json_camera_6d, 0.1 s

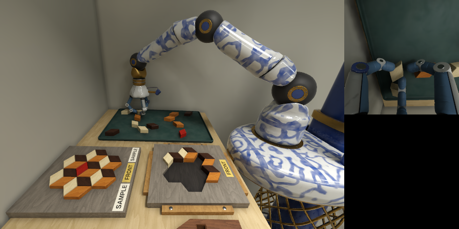R -163 -7 791, -5 91 41, -49 33 -80, 29, tips 0 -24 132, 18 10 131, -19 12 132. Base. Camera 338, 5 -91 -41
{"arm": {"position": [-0.163, -0.007, 0.791], "rotation": [0.869, 0.244, -0.431, -0.492, 0.331, -0.805], "gripper": 0.029, "thumb": [0.000, -0.024, 0.132], "index": [0.018, 0.010, 0.131], "middle": [-0.019, 0.012, 0.132]}, "base": [0.000, 0.000, 0.000]}

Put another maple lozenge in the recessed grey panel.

{"arm": {"position": [-0.162, -0.021, 0.784], "rotation": [0.869, 0.244, -0.431, -0.492, 0.331, -0.805], "gripper": 0.012, "thumb": [0.000, -0.020, 0.131], "index": [0.017, 0.009, 0.130], "middle": [-0.016, 0.009, 0.130]}, "base": [0.000, 0.000, 0.000]}
